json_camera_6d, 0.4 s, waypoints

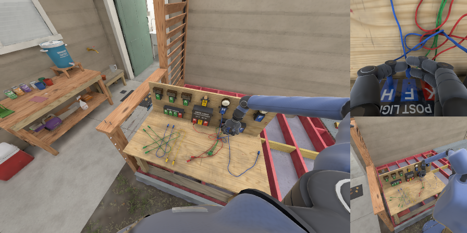R 464 147 1033, 1 66 75, -91 -31 28, 0, tips 0 -14 159, 15 3 160, -15 14 161. Camera 912, -1 -69 -72
{"arm": {"position": [0.464, 0.147, 1.033], "rotation": [-0.417, 0.688, -0.593, -0.909, -0.307, 0.283], "gripper": 0.000, "thumb": [0.000, -0.014, 0.159], "index": [0.015, 0.003, 0.160], "middle": [-0.015, 0.014, 0.161]}}

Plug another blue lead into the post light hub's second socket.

{"arm": {"position": [0.467, 0.141, 1.038], "rotation": [-0.418, 0.688, -0.592, -0.908, -0.306, 0.286], "gripper": 0.000, "thumb": [0.000, -0.004, 0.153], "index": [0.015, -0.004, 0.156], "middle": [-0.015, 0.004, 0.155]}}
